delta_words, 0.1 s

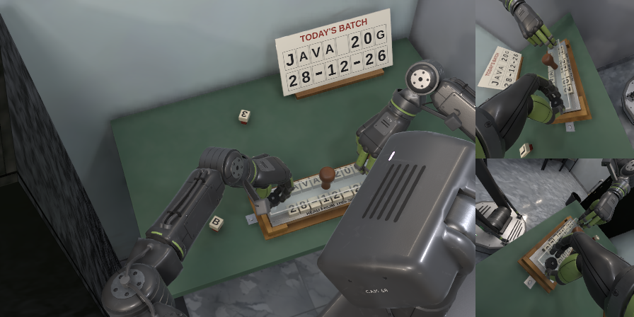R 251 1063 735, 2 100 0, -82 2 -57, 32, tips 15 23 124, 23 70 125, 6 70 125, -10 40 66, -22 39 60. L 22 1065 659, 0 100 1, -83 0 -56, 17, tips 22 -32 123, 25 -64 125, 5 -64 125, -10 -43 56, -22 -42 51. Base. Camera 1130, -4 81 58, 100 5 0

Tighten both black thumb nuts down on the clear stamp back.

R right 1 near 1 ccw 5 close 9t501510498i500497499m500497499r500500499l500500499 L right 1 up 2 near 1 cw 1 close 15t488471487i497514495m501515493r500500500l500500500 B500500500
